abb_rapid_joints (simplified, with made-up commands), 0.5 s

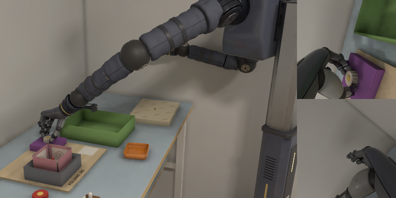R joints 21 11 -29 88 -98 21 -147, 603 45 322, 10 99 6, 99 -10 -3, 96, tips 15 -12 123, 21 106 124, 4 106 125, -13 107 122, -28 104 102. L joints 40 60 -75 57 17 -19 44, 553 610 53, 7 47 -88, -100 4 -5, 29, tips 15 -22 124, 24 -66 125, 6 -66 126, -10 -40 65, -22 -39 58. Torso joints 852. Base. Camera -562 1278 659, 63 -70 -34, -74 -67 2
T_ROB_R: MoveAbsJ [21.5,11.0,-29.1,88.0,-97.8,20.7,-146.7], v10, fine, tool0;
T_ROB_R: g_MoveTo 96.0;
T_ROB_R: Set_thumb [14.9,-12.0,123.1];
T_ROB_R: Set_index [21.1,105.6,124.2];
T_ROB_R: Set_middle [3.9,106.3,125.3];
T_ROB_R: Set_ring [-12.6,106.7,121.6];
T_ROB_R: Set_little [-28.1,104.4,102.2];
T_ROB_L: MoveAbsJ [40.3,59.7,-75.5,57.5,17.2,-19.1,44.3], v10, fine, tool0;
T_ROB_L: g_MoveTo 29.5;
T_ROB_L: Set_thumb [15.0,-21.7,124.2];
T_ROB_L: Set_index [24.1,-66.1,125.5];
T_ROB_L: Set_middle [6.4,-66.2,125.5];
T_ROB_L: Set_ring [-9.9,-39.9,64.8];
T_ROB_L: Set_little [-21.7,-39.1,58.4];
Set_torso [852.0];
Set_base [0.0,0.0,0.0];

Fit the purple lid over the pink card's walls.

T_ROB_L: MoveAbsJ [44.9,68.1,-77.1,69.8,24.7,-24.8,38.9], v150, fine, tool0;
T_ROB_L: g_MoveTo 14.4;
T_ROB_L: Set_thumb [15.8,-26.7,123.4];
T_ROB_L: Set_index [23.8,-64.1,125.0];
T_ROB_L: Set_middle [6.4,-65.8,125.3];
T_ROB_L: Set_ring [-9.9,-40.9,62.2];
T_ROB_L: Set_little [-20.7,-40.1,56.4];
Set_base [0.2,0.0,0.0];
